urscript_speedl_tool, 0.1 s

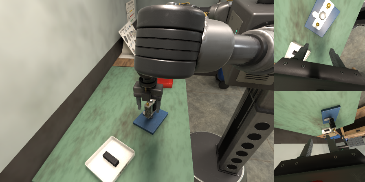R 80 404 768, -46 64 -61, 80 0 -60, 45. L 21 448 449, 0 100 0, 96 0 -29, 71. Camera 640, -4 62 79, 100 7 0

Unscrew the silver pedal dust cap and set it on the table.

speedl(in_tool([0.000, 0.000, 0.000, 0.00, 0.00, 0.00]), a=5) # right
rq_move(150) # right
speedl(in_tool([0.141, -0.059, -0.027, 0.00, 0.00, 1.95]), a=5) # left
rq_move(175) # left
